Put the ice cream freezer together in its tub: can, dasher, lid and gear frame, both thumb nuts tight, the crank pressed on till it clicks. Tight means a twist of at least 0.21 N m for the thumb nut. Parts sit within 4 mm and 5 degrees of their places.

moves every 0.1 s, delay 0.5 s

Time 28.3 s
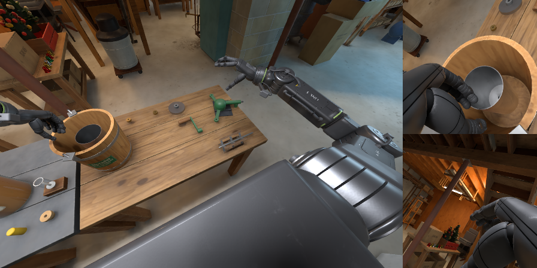C556 R520577370420556520452419534081t513490603i518589604m503590605r490590602l476588586e607580294 L376596317503597477500477403022t513479605i518444606m504443606r489443603l477441592e375539230

Rr502458456l506449473
Rl503469461
Rl501491472
Rl501500489
Rr500500496l501500495
Rr500500498l501500498 B498496500
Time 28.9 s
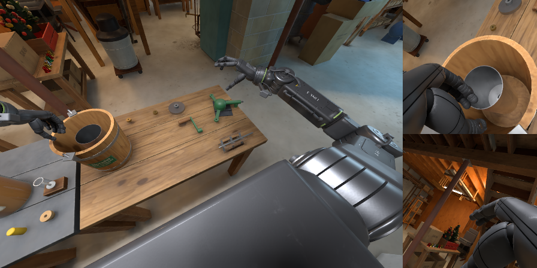C556 R520577370420556520452419534081t513490603i519589604m505590605r490542586l480552589e607580294 L376596317503597477500477403022t513479605i518444606m504443606r489443603l477441592e375539230

Rr500500498l500500498 B494486499
B488473499
B482460499
Rr500501499 B478451498
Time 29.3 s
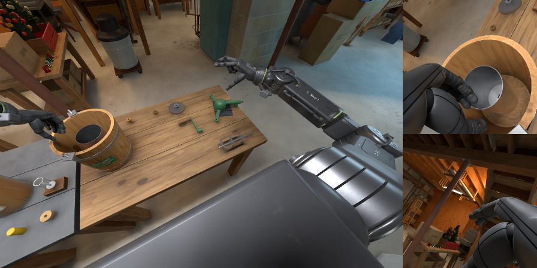C556 R520577370420556520452419534081t513489603i520589604m505590605r491533559l482532553e607580294 L376596317503597477500477403022t513479605i518444606m504443606r489443603l477441592e375539230

B476446498
B476446498
B477450498
B481458498
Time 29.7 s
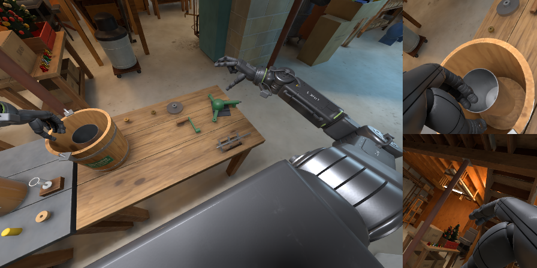C556 R521577370420557520451420534081t513489603i520589604m505590605r491533556l482532551e613580294 L377596317503597477500477403022t513479605i518444606m504443606r489443603l477441592e380539230

B486468498
B492481499
hold
hold
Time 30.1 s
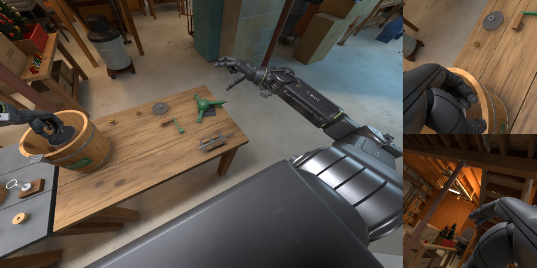C556 R520577370420556520452419534081t513489603i520589604m505590605r492534556l482532551e609580294 L376595317502597477500477403022t513479605i518444606m504443606r489443603l477441592e376539230

hold
hold
hold
hold
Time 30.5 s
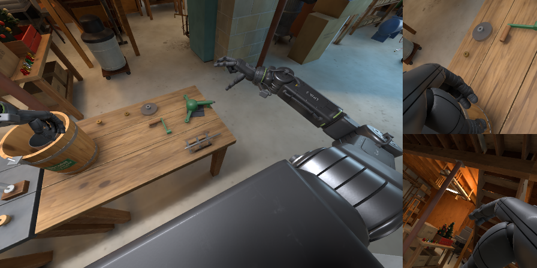C556 R519577370420556520452419534081t513489603i520589604m505590605r492534556l482532551e605580294 L375595317502597477501477403022t513479605i518444606m504443606r489443603l477441592e373539230

hold
hold
hold
hold
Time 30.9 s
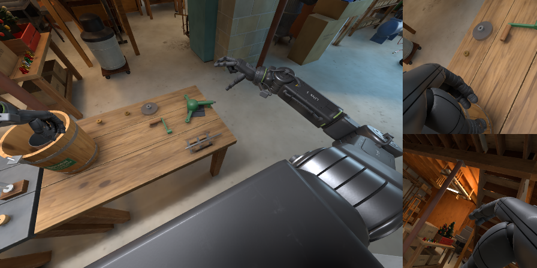C556 R520577370420557520451419534081t513489603i520589604m505590605r492534556l482532551e608580294 L376596317503597477500477403022t513479605i518444606m504443606r489443603l477441592e375539230

hold
hold
R500500500
R500502502500502502500e499502501
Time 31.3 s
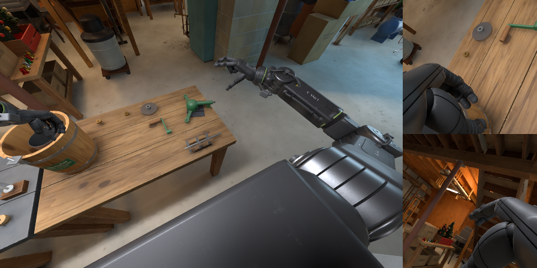C556 R520577370420556520452419534081t513489603i520589604m505590605r492534556l482532551e607580294 L376596317503597477500477403022t513479605i518444606m504443606r489443603l477441592e375539230

R500506506500504504500e498504501
R500512510499507506500e497506500
R500520516498510508500e495508501
R502529522496514508500e494509502
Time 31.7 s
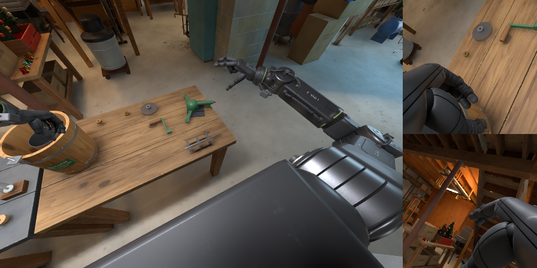C556 R520577370420556520452419534081t513489603i520589604m505590605r492534556l482532551e607580294 L376596317503597477500477403022t513479605i518444606m504443606r489443603l477441592e375539230

R506541528493519506500e492512502
R511554533490524503500e492514501
R518566536486528498500e491515501
R527577537480531493500e490515501
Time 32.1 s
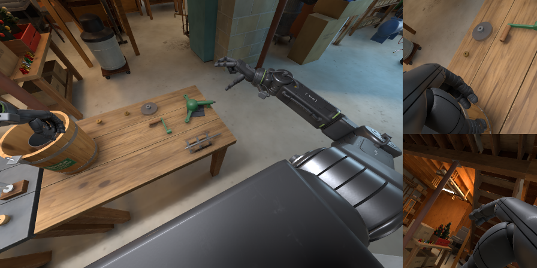C556 R520579373418553523457417536081t513489603i520589604m505590605r492534556l482532551e607582294 L376596317503597477500477403022t513479605i518444606m504443606r489443603l477441592e375539230

R536583535474532489500
R545587528468530486500e490515500
R549585518462526486500e490515500
R547580503457518488500e490514500
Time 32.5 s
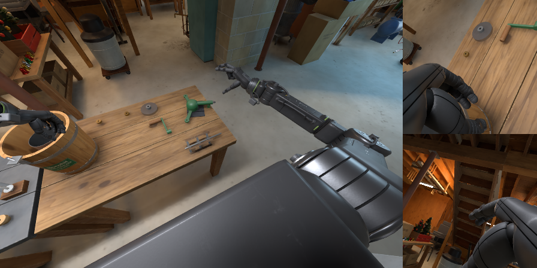C556 R522593382421549536472418550081t513489603i520589604m505590605r492534556l482532551e604586295 L376596317503597477500477403022t513479605i518444606m504443606r489443603l477441592e375539230

R537569487455509493500e490515499
R524555474456499500500e489515499
R510538464460490508500e490514499
R497521460467484515500e490511500
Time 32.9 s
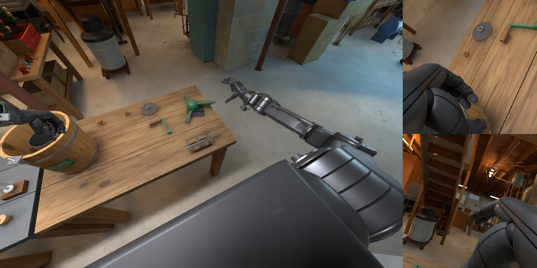C556 R534619394441568544486438577081t513489603i520589604m505590605r492534556l482532551e601590295 L376596317503597477500477403022t513479605i518444606m504443606r489443603l477441592e375539230

R489504459474480521500e491509501
R486491463482479524500e492508501
R486482468489480525500e493507501
R489477475494482524500e494506502
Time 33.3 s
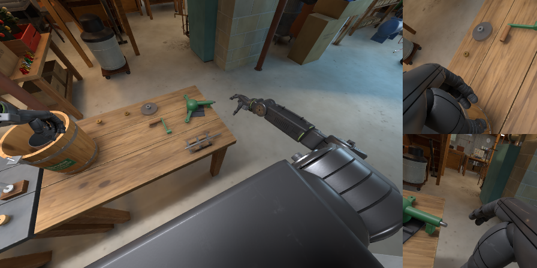C556 R546642390449585511492483598081t513489603i520589604m505590605r492534556l482532551e598595294 L376596317503597477500477403022t513479605i518444606m504443606r489443603l477441592e375539230

R492477481498486521500e494505502
R495481487500490517500e495504502
R497487492500494511500
hold
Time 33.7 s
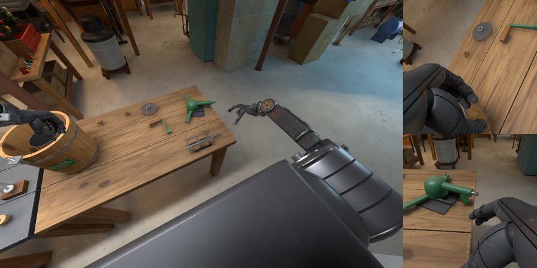C556 R542644376434571476473507596081t513489603i520589604m505590605r492534556l482532551e596598294 L376596317503597477500477403022t513479605i518444606m504443606r489443603l477441592e375539230

R500496497500498502500
R500498498
hold
hold
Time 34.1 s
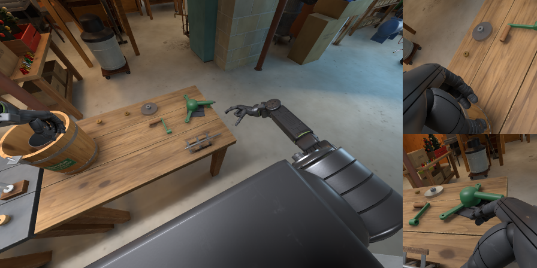C556 R539637370424554464458502591081t513489603i520589604m505590605r492534556l482532551e595599294 L376596317503597477500477403022t513479605i518444606m504443606r489443603l477441592e375539230

hold
hold
R501500500
hold
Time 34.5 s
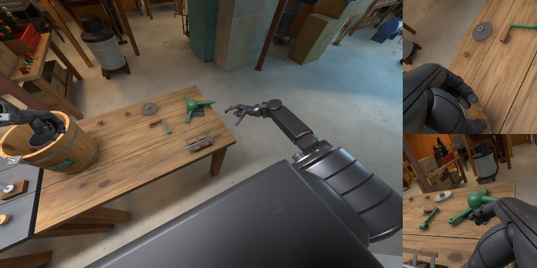C556 R539636370423552462455500589081t513489603i520589604m505590605r492534556l482532551e595599294 L376596317503597477500477403022t513479605i518444606m504443606r489443603l477441592e375539230

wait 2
R498506498t500501500i500497501m500499500
R496513497t500506501i500491501m500493500
R492524495t500511501i500486501m500488500
R490532494t500515501i500488500m500488500
R489537493t500513500i500489500m500488500
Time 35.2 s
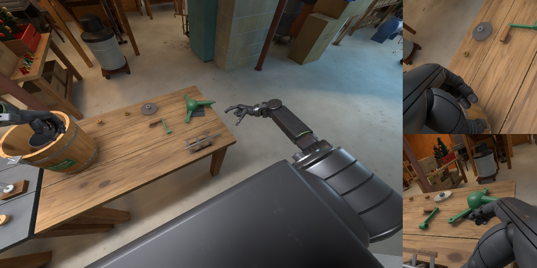C556 R539636370423552462455500589081t513489603i520589604m505590605r492534556l482532551e594599294 L376596317503597477500477403022t513479605i518444606m504443606r489443603l477441592e375539230

R488538493t500512500i500489500m500488500
R490531494t500513500i500489500m500488500
R492523495t500512500i500490500m500488500
R496514496t500504500i500494500m500495500
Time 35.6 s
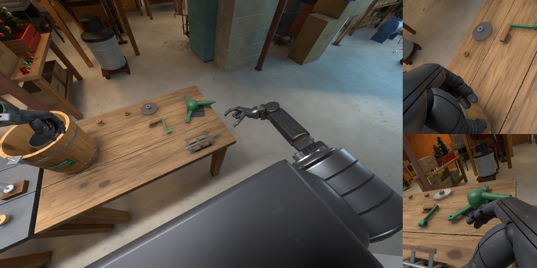C556 R537642369423551462455500589064t513500605i520575606m505579605r492534556l482532551e591602294 L376596317503597477500477403022t513479605i518444606m504443606r489443603l477441592e375539230

Rt500503500m500495500
Rt500502499i500497499m500498499l500501499
Rt501511497i499494498m500494498r500500498l500501498
Rt500501500i500499500m500499500r500499500l500500499
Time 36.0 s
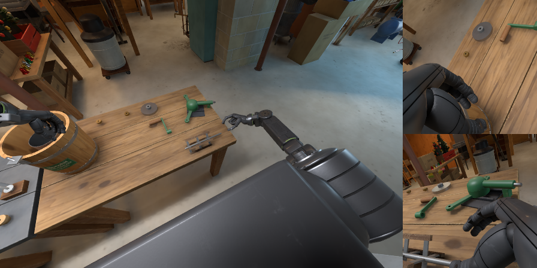C556 R534653367423551462455500589034t513516605i520562606m505564605r492534556l482532551e586607295 L376596317503597477500477403022t513479605i518444606m504443606r489443603l477441592e375539230

Rt500506499i500498500m500497500r500500499
Rt499496501i501503501m500502501r500500501l500500501
hold
hold
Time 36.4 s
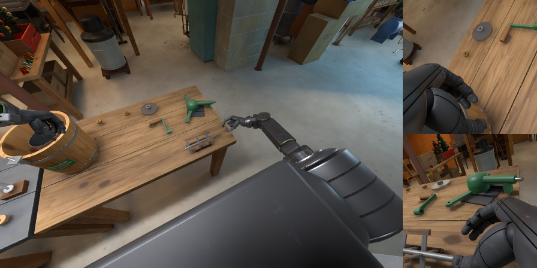C556 R534655367423552462455500589024t513521604i520556605m505558604r492534555l482533550e585607295 L376596317503597477500477403022t513479605i518444606m504443606r489443603l477441592e375539230

R495505497
R490511495500501501500
R486516493
R485518493
R486517493
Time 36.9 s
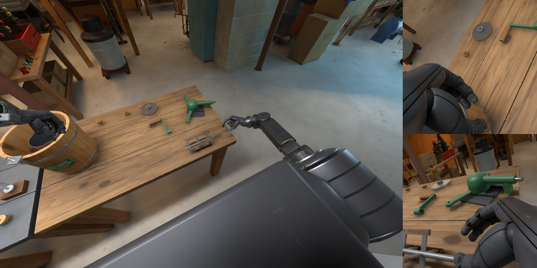C556 R534655367423552462455500589025t512521604i520558605m505559605r492534555l482533550e585607294 L376596317503597477500477403022t513479605i518444606m504443606r489443603l477441592e375539230

R487517493
R488515493
R490513494
R494508496
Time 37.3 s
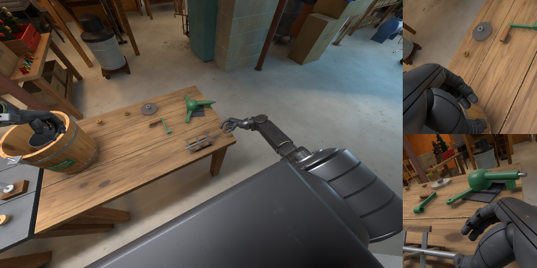C556 R530659365423551462456500590026t512520604i520558605m505559605r492534555l482533550e582610294 L376596317503597477500477403022t513479605i518444606m504443606r489443603l477441592e375539230

hold
R499501498
hold
R500500499t500504500i500495500m500495500
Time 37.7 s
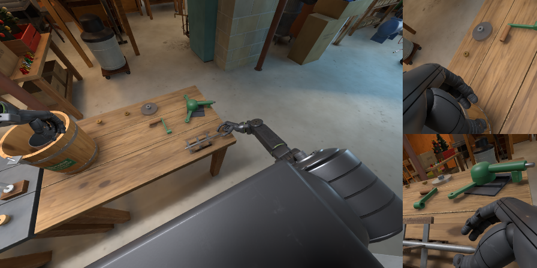C556 R526664364423551462456500590026t512520604i520558605m505559605r492534555l482533550e579612293 L376596317503597477500477403022t513479605i518444606m504443606r489443603l477441592e375539230

hold
Rt500504500i500494500m500495500
Rt500503500i500494500m500495500
Rt500503500i500494500m500495500
Rt500503500i500494500m500495500
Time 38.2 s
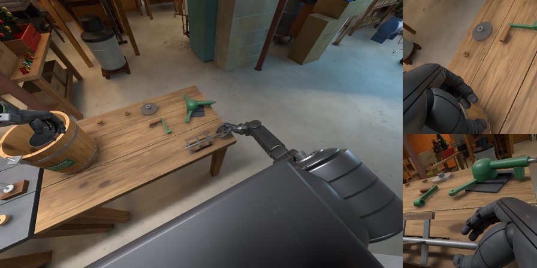C556 R525666363423551462456500590026t512520604i520558605m505559605r492534555l482533550e578612293 L376596317503597477500477403022t513479605i518444606m504443606r489443603l477441592e375539230

Rt500503500i500494500m500495500
Rt500504500i499497500m500495500
Rt500504500i499500499m500495500
Rt500501500i499496499m500499500
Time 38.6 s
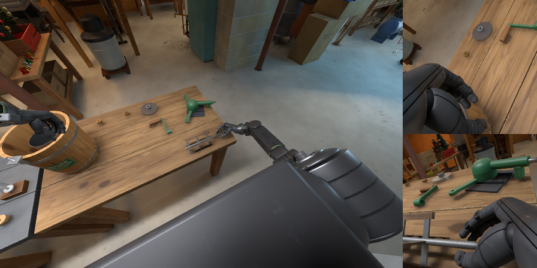C556 R525666363423551462456500590014t512525604i520550606m505552605r492534555l482533550e578612293 L376596317503597477500477403022t513479605i518444606m504443606r489443603l477441592e375539230

Rt501506498i499493498m500498498r500500499l501500499
Rt501511496i498490497m500496497r500500497l501500498
Rt501510497i498492497m500497498
Rl501500498
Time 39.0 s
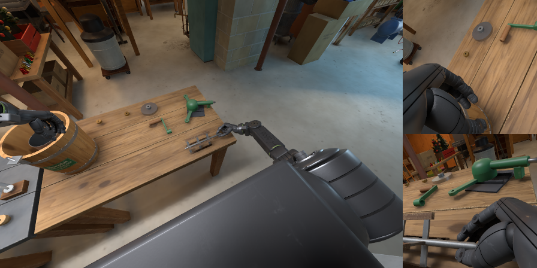C556 R525666363423551462456500590006t513528604i520546606m505546605r492534555l482533550e578612293 L376596317503597477500477403022t513479605i518444606m504443606r489443603l477441592e375539230

Rr500500498l501500498
Rr500500498
Rr500500498l500500498
hold
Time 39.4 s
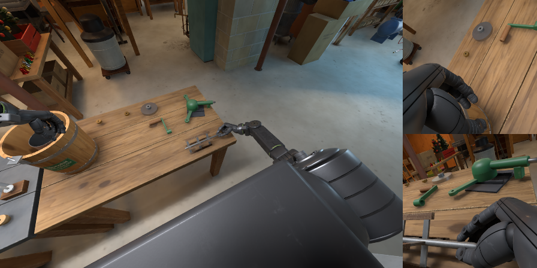C556 R525666363423551462456500590003t513529604i520545606m506544604r492534553l482533548e578612293 L376596317503597477500477403022t513479605i518444606m504443606r489443603l477441592e375539230

Rm499499499r500500498l500500498
hold
R500498499
R498491498502500497500m500499500r500501498l500501499
R495482497503500493500
R491471494505499489500e531486491
R487463492507499487500t501511496i498492497m500498499r500501499l500501499e537479493
R484458491508499485500t501513495i498491496m500497498
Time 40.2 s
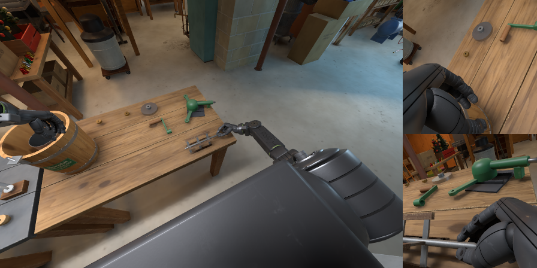C556 R525666363423551462456500590003t513529604i520545606m505544604r492533549l482533544e578612293 L376596317503597477500477403022t513479605i518444606m504443606r489443603l477441592e375539230

R482456490509499485500
R479457489509498485500t502513495r499501500
R475460489509497486500
R472462489509496486500i497492497
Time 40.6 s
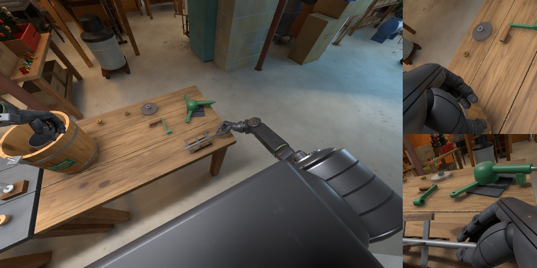C556 R523659362429561465456501590003t512529604i520545606m505544604r492534548l482534543e586609290 L376596317503597477500477403022t513479605i518444606m504443606r489443603l477441592e375539230

R470464489508495485500
R470465488509494485500
R469467488509493485500
R470470487509491486500
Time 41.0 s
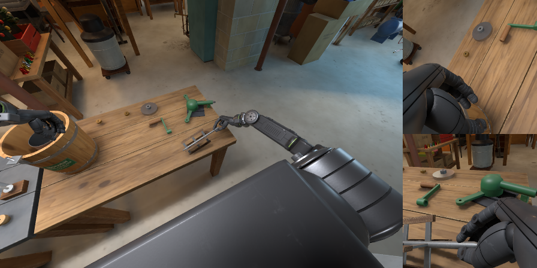C556 R517646360441575470455500589001t512530603i521544605m505544604r491535547l482535543e596598293 L376596317503597477500477403022t513479605i518444606m504443606r489443603l477441592e375539230

R470473486509488488500i497490496m500495498
R471476486510487489500
R471478485510486489500
R471479485509485489500
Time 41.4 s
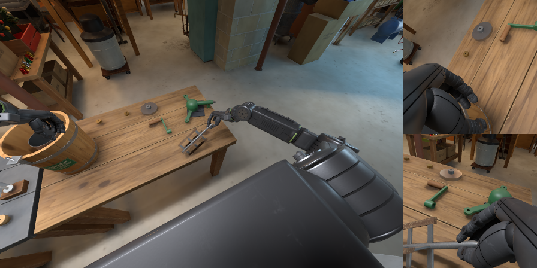C556 R508635356457587475449500586001t512531603i521544606m505544604r491536547l482535543e596594299 L376596317503597477500477403022t513479605i518444606m504443606r489443603l477441592e375539230

R472480484509485489500
R474480483509484490500i496493497
R477480482509484492500
R482479479509483493500e485493517
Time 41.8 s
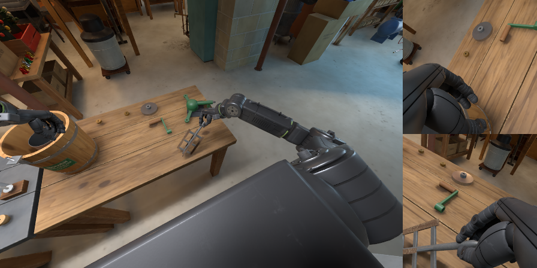C556 R499628352472594480438499578000t513530603i522543605m505543604r491536547l482535543e591595305 L376596317503597477500477403022t513479605i518444606m504443606r489443603l477441592e375539230

R487479478509483495500e492487516
R490479476509482495500t501512496i498490496e495485515
R491480476509482495500e497483516
R491480476509482496500e495482516
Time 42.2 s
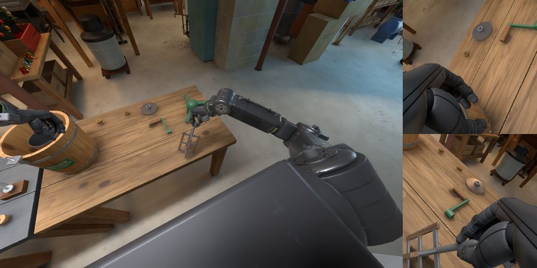C556 R491622347486598486425499567000t512530603i520544605m505543604r491536547l482535543e583596311 L376596317503597477500477403022t513479605i518444606m504443606r489443603l477441592e375539230

R491480476509482496500e495480517
R492480476508483496500e494479517
R493481477508483496500e493479517
R494485480507486496500t502512496i496492497m499495498e493482515
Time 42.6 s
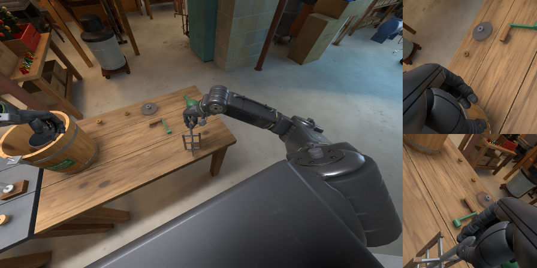C556 R487616341495600494414498551000t513531603i522543605m505543604r491536547l482535543e581592316 L376596317503597477500477403022t513479605i518444606m504443606r489443603l477441592e375539230

R496488485505489497500e494486511
R498492490e496491507
hold
hold
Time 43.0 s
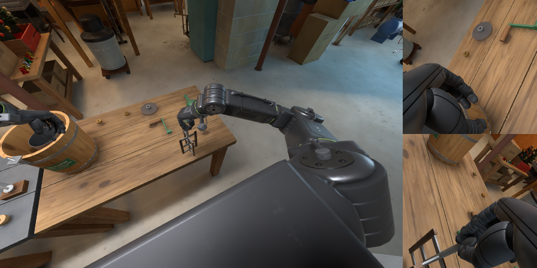C556 R484610334499600504406498533000t512532603i522543605m505543604r491536547l482535543e579585321 L376596317503597477500477403022t513479605i518444606m504443606r489443603l477441592e375539230

hold
hold
B502501504
B509503515
